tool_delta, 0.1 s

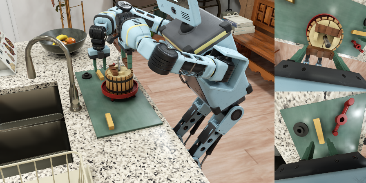R -209 739 1471, -1 100 0, 92 1 39, 40. L -54 626 1313, 2 100 1, -35 0 94, 83. Base. Camera 814, 0 52 86, 100 0 0

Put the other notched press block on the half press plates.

R499500500 L504507505499501501489
